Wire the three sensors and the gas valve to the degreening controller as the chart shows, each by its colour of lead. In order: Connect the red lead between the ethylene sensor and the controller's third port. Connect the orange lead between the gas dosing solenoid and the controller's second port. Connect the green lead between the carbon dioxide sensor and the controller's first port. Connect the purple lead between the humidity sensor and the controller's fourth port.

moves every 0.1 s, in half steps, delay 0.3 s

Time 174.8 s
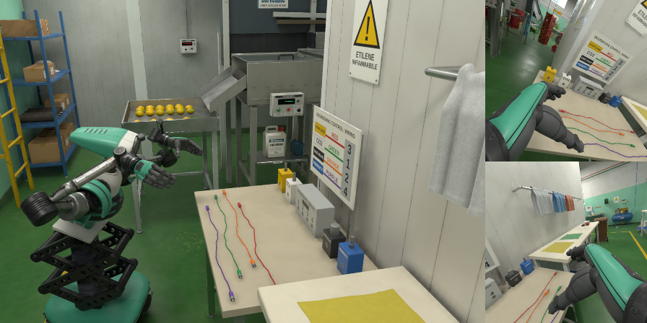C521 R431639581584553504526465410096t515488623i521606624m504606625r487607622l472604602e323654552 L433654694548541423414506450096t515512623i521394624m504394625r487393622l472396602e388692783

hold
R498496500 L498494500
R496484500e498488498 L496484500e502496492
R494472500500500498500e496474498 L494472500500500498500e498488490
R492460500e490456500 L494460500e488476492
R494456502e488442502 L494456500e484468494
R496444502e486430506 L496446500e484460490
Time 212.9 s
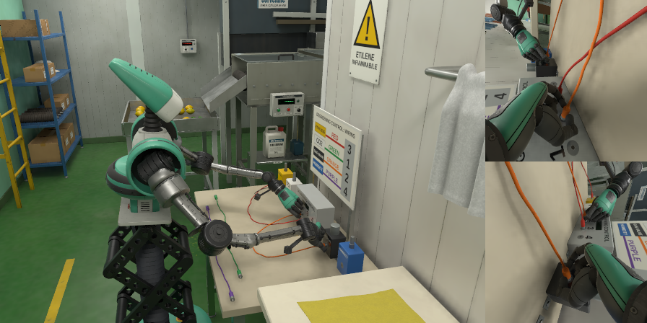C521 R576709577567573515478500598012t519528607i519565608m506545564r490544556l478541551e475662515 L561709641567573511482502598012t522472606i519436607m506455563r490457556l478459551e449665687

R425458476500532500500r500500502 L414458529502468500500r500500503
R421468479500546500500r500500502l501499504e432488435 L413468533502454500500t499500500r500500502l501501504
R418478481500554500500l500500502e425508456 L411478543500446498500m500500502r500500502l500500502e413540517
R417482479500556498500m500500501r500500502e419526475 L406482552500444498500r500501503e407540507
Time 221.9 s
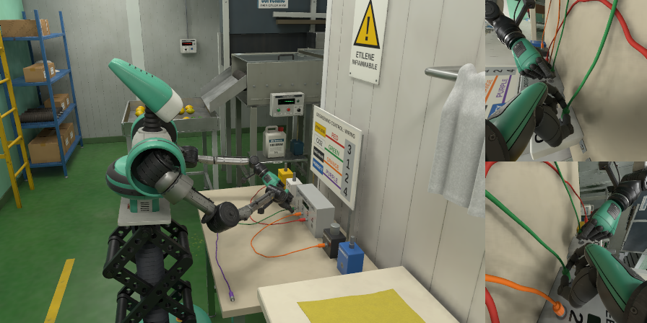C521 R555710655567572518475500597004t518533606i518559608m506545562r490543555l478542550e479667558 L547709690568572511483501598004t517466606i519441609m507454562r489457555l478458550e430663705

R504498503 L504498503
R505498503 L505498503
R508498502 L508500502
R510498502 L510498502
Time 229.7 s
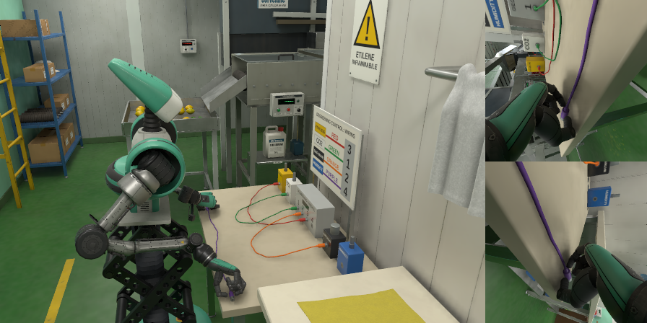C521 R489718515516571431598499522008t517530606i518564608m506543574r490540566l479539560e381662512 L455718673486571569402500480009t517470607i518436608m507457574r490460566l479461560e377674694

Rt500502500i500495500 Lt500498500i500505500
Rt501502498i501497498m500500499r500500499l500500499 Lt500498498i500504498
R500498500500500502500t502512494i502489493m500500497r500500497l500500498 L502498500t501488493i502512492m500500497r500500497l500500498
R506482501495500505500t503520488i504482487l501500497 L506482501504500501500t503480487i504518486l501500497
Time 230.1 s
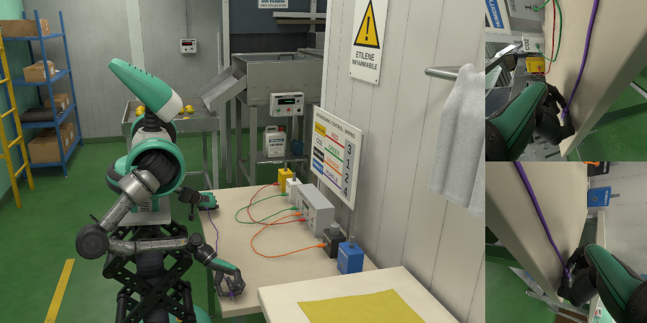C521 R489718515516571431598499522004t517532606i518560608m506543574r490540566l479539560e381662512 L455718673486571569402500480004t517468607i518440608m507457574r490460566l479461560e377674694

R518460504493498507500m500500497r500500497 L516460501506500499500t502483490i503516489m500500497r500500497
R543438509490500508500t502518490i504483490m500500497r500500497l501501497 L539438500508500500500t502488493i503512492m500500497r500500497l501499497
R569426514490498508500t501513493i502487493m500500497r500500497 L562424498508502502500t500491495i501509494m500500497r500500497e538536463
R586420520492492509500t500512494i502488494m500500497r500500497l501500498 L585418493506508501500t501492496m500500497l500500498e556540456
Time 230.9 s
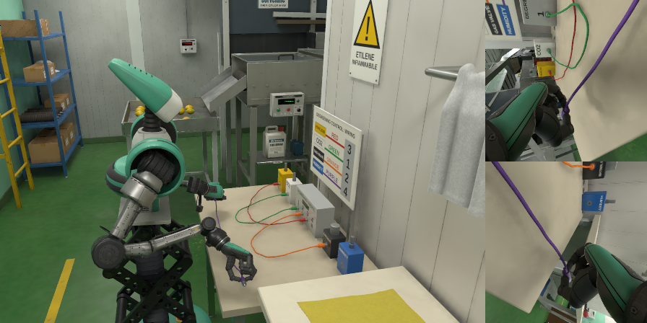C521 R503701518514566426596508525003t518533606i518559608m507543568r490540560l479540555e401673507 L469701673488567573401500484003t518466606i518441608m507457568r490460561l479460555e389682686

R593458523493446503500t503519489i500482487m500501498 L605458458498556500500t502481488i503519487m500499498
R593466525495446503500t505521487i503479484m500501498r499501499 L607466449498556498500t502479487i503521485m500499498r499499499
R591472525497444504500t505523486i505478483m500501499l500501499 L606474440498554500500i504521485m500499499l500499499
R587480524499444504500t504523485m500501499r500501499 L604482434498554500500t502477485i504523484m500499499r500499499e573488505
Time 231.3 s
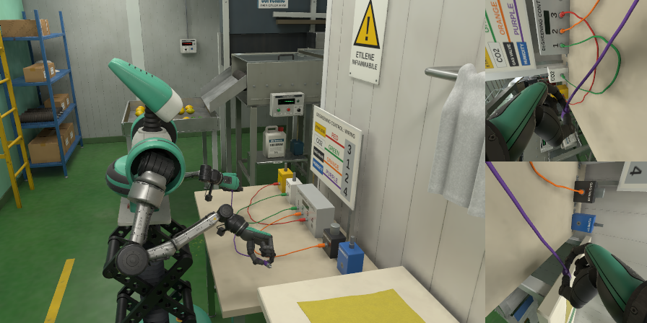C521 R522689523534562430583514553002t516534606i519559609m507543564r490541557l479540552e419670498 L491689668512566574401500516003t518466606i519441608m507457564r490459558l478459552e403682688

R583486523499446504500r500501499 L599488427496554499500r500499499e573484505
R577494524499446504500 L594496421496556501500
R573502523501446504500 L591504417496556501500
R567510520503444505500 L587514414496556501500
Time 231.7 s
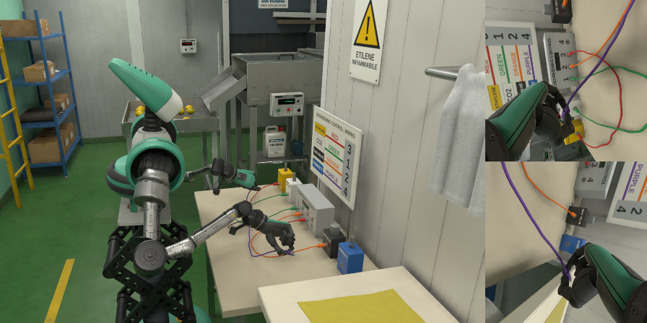C521 R541684529557561445557519580003t518534607i518559608m507545563r490542556l478541551e435661489 L514684655538566565414500551003t518466606i519441608m507455563r490458557l478458551e419680688

R562516517503446507500 L582522411495556503500
R556524514501446506500 L575528413495556503500
R552530515501448506500 L570534417495554503500
R548538516503454507500 L565540424495546503500
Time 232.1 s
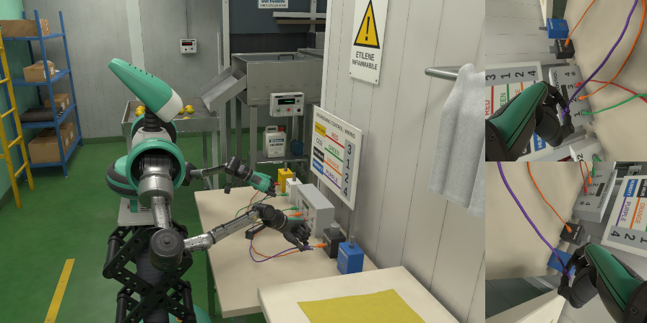C521 R556685535571563468523522595003t518534607i518559608m507545563r490542556l478542551e448649485 L534685637559567545439500579003t518466607i519441608m507455563r490458556l478458551e433676686

R541540517503462507500 L559542433495538503500
R536540516503474505500 L548544447497526504500
R528536512504486503500t501520488i504481487r500501499 L538542463497514504500
R521530508t500515491i503485490m500501498l500501499 L527534477
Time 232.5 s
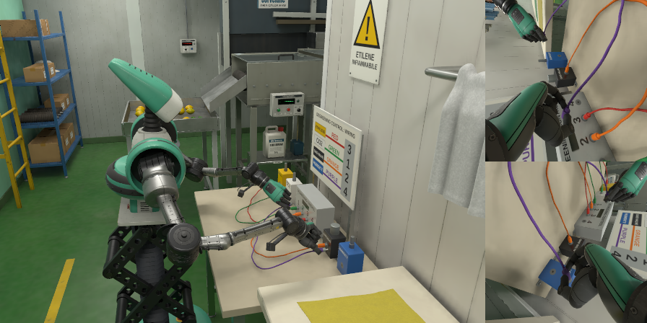C521 R567691539574567493489522597003t518534607i518559608m507545563r490542556l478542551e459653493 L549691619569569522470500595003t518466607i519441608m507455563r490458556l478458551e446670681

R515522505t500511494i502489493 L517526487498502502500e515490487
R507512504500500502500m500500499 L507516495
Rt501510494m500499501 Lt502480488i504520486r500499499
R500498500500500500500 Lt502485491i503516489m500499498r500499498l500499499
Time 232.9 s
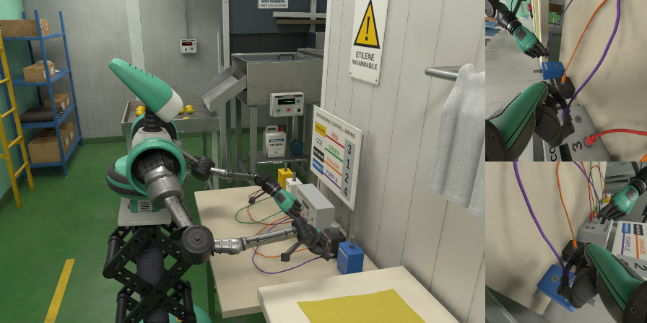C521 R573698542573568501480520596003t518534607i519559609m507546562r490543555l478542551e465657499 L557698612569571514479501598003t518466607i519441608m507455563r490458556l478458551e452667676

Lt501489494i502512493
R500502500 L500502500m500500499r500499499l500500499
R500516500500500502500 L502516500m500501501l500501500
R502532500 L504530501500502502500
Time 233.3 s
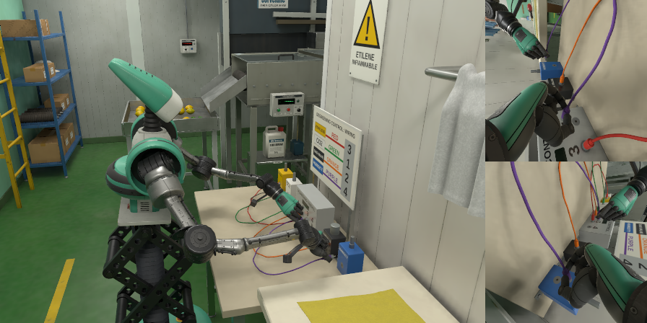C521 R573699542573569501479520596003t517534606i518559608m507545562r490543555l478543550e465657500 L557700611569571514479502598004t518466607i519441608m507454562r490457555l478457550e452667676

R506538501499498504500 L507538504499504504500
R510538502499496506500 L511536504499504504500
R516530503499498506500 L515528505499504504500
R520520504499498504500 L518520504
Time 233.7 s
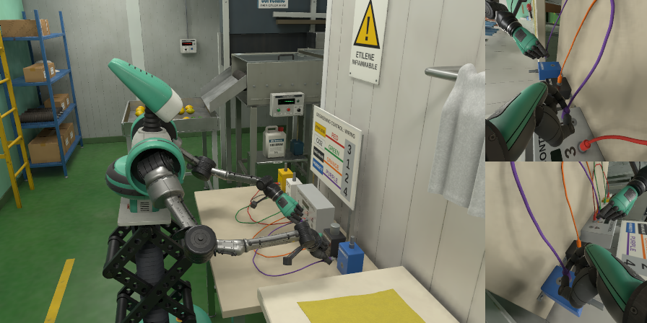C521 R574704542572570501479520596003t517534606i518559608m507545562r490543555l478543550e466659502 L558704611569571513480502598004t518467607i518442608m507455562r490456555l478458550e453667675

R520510504 L519508506
R515504505500500502500 L515502505
L510498502
R502498500
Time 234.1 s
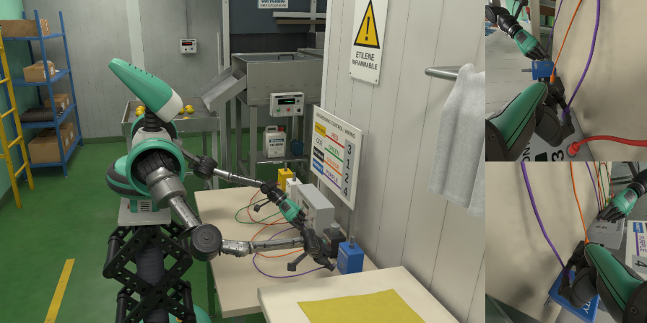C521 R577709543569572502476520595003t517534606i518559608m507545562r490543555l478543550e471660507 L561710612567573511482502598004t518467607i518442608m507455562r490456555l477458550e455665673

hold
hold
hold
hold
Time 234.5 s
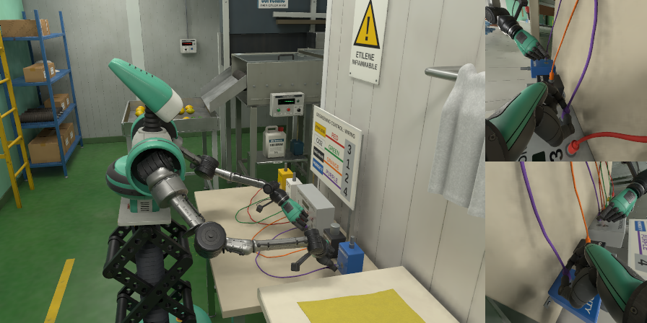C521 R578710543569573502476520595003t517534606i518559608m507545562r490543555l478543550e472660509 L563710612567573511482502598004t518467607i518442608m507455562r490456555l477458550e456664672

R504498501 L502500500
R506498501 L504500499
R508498502 L506498499
R508498502 L508498502
R510498502 L510498502
R508498502 L510498502
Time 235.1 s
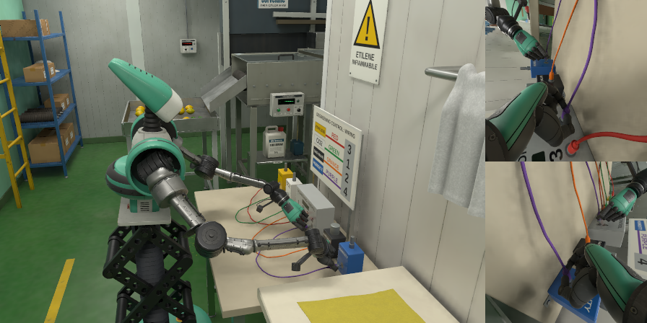C521 R579710543569573502476520595003t517534606i518559608m507545562r490543555l478543550e473659509 L564710612567573511482502598004t518467607i518442608m507455562r490456555l477458550e457664671

R506498501t501512494i503488492r500500501l500499501 Lt501488494i503513492m500500501r500500501l501500501
Rt501514493i503485491 Lt501486492i503515490
Rt501516491i503483489 Lt501483491i503517488
Rt501519490i501482488l501500500 Lt501481489i502519486
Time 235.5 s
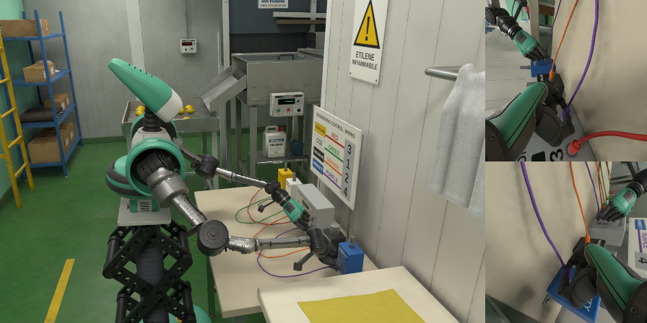C521 R581709544569573502476520595003t518534606i518559608m507545562r490543555l478542550e474659511 L565710612567573511482502598004t518467606i519442608m507455562r490456555l477458550e458663670

Rt502521488i503480486 Lt502479487i504521485
Rt503523486i504478484 L504500503t502476485i505522483
R508500502 L507500504
R512500502t503523485 L511500506
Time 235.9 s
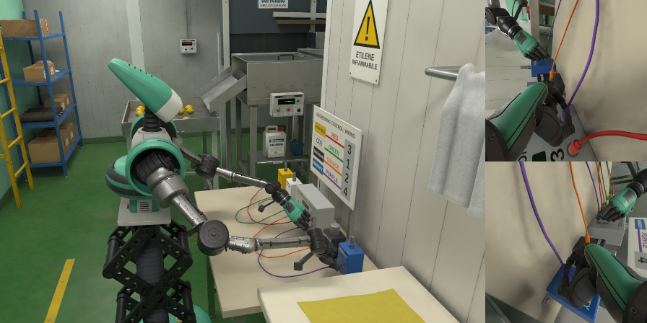C521 R581709544569572502476520595003t517534606i520559608m507545562r490543556l478542551e474659511 L565710612567573511482502598004t519467607i519442608m507455563r490456556l478458551e458663670

R516500501 L515500507
R518500502 L519500508
R522500501 L520500510
R524500501 L522500513
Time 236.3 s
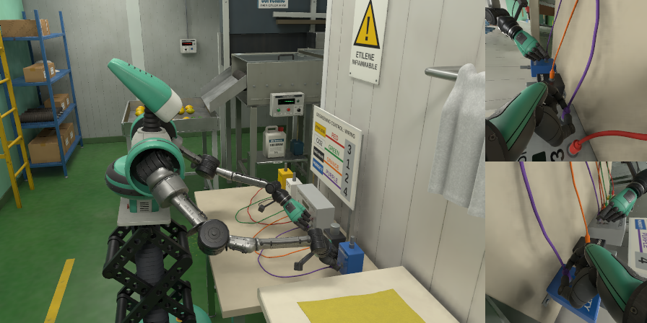C521 R581709544569573502476520595003t518533607i518559608m507545562r490543556l478542551e475659512 L565709612567573511483502598004t519467607i519442608m507455563r490456556l478458551e458663670

R524500501 L524502513
R522502501 L524502513
hold
Lt500476484i504521486
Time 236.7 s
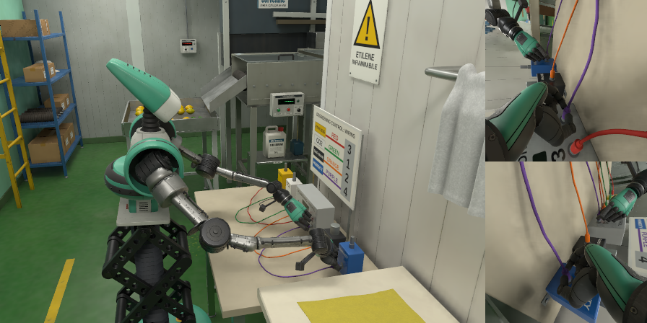C521 R583709544569573502476520595003t519533607i518559607m507545562r490543556l478542551e477658514 L567709613568573510483502599004t521467607i519442607m507455563r490456556l478458551e459661668

hold
hold
R515500499 L512502509
R508500500t501518490i504483490 L509502508t499481489i502517490
R504500501t500507497i501494497 L507504507t500493497i501506498
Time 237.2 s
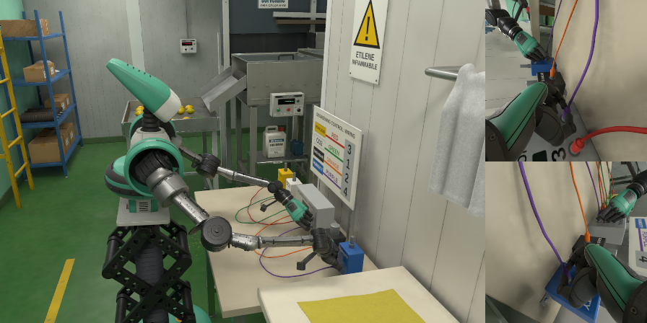C521 R583709544569573502476520595003t520533606i518559607m507545562r490543556l478542551e478658514 L567709613568573510483502599004t521467607i519442607m507455563r490456556l478458551e460661668

R504500501t500499500i500501500 L505504505t500501500i499500500
R504500501 Lt500502500i500499500
Rt500498500i500502500 Lt500503500i500498500
Rt500497500i500503500 Lt500503501i500498500
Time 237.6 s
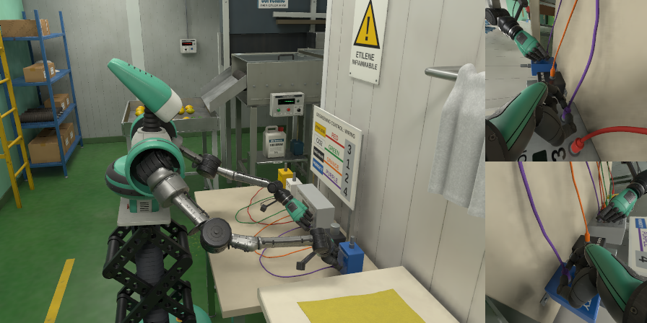C521 R583709544569572502476520595004t520533607i518559607m507545562r490543556l478542551e477659513 L567709613568573510483502598004t522467607i520442607m507455563r490456556l478458551e459662669

R498498500t499494500i499507500m500499502r500499501l500499501 L498498502t499505500i499494500m500501502r500501501l500501501
R490482498t498492501i499507500m500499506r500498504 L490480500t497505500i498491500m500501505r500500503l500500503
R480460498500502500500t498496500m500500507l500498505 L477460501i498492500m500502507r500501505l500501504
R462434498500510500500t498499500m500501507r500498507l500499504 L458436508500492500500t497502500i499497501m500501507r500504505l501503504
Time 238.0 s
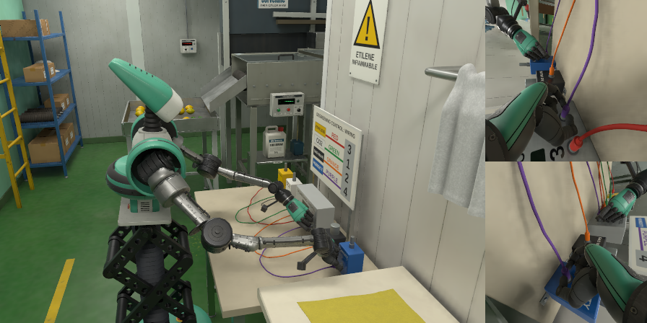C521 R584709545569573502476520595009t520529606i518562607m507545562r490543556l478542551e477658513 L568710613567573511482502598009t522471607i519438607m507455563r490457556l478458551e459662669

R444416503500516500500m500500506r500499505l501498504 L439418518500484502500t498500500m500500506r500502506l501502505
R429408508500524500500m500499505r500500504l501498503 L424410533500476502500r500500503l500500503
R424412513500528500500r500500502l501499503 L415412548500470500500m500499503r500499503l500499503
R421420518500530500500r500500502 L410422559500468500500r500500502l500500502
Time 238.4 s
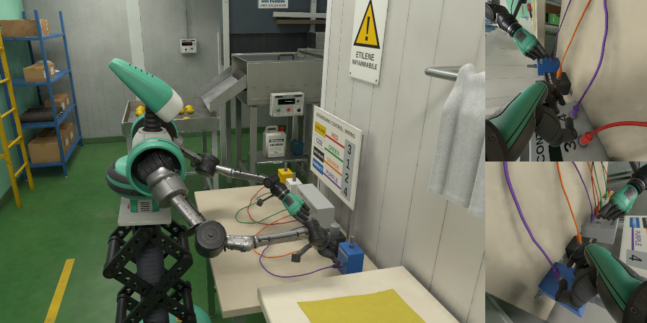C521 R576698544569572497482520596016t517525607i517567607m507545571r490540563l478540556e469657503 L560698615567573514477502597016t518475607i518432608m507457571r490460562l479461556e455664677

R422430521502530500500 L413430566500468500500
R427444520502528500500l500501501 L419444565500470502500
R433458517500526500500 L425458558500474502500
R442474513500522502500e475460472 L435476546502478502500
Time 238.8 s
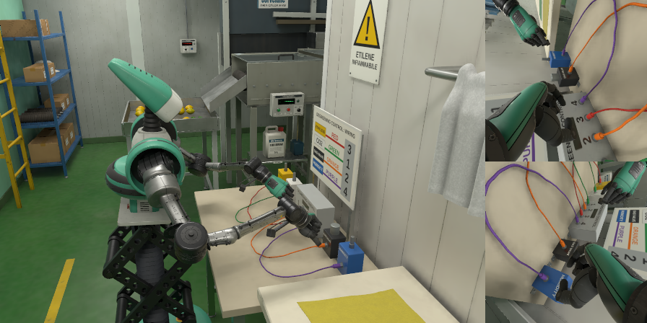C521 R560681546567572483502520598015t517526607i517568607m507543574r490540566l479538558e458649489 L542682627563573528458502591015t517474607i518432608m507456574r490459565l478461559e443667690

R451490508500518502500 L446490536502480500500
R465504503502512502500 L461504522
R477512501 L473512511500494502500
R490510500500502500500 L487510503
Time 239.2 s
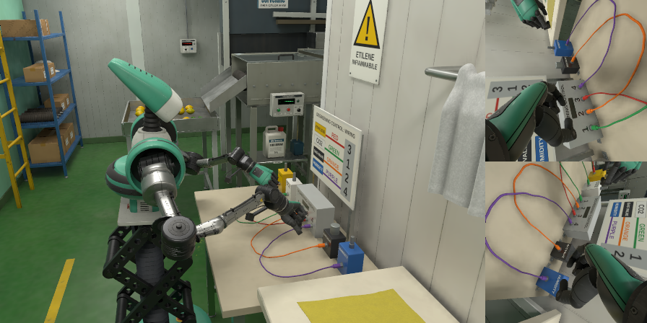C521 R548675548564572473518520596015t517526607i517568607m507543574r490540566l479539559e452640483 L528675637557573537444502583015t517474607i518432608m507456574r490459565l478461560e434668696

hold
R500500500
L500500500
hold
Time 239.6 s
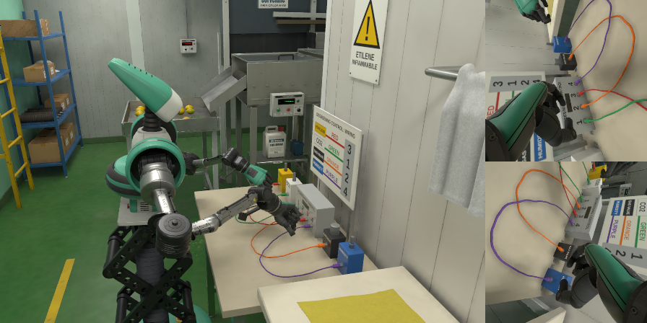C521 R544677549563572472520520596015t517526607i517568607m507543574r490540566l479539559e451639482 L524677638556574538442502581015t517474607i518432608m507456574r490459565l478461560e431669698

hold
hold
hold
hold
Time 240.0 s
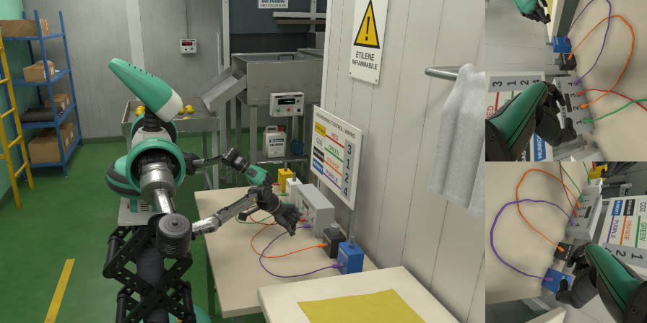C521 R544677549563572472520520596015t517526607i517568607m507543574r490540566l479539559e451639482 L524677638556574539442502581015t517474607i518432608m507456574r490459565l478461560e431669698

hold
hold
hold
hold
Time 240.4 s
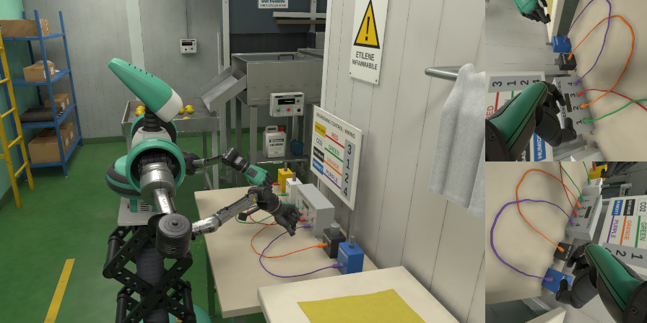C521 R544677549563572472520520596015t517526607i517568607m507543574r490540566l479539559e451639482 L524677638556574539442502581015t517474607i518432608m507456574r490459565l478461560e431669698

done
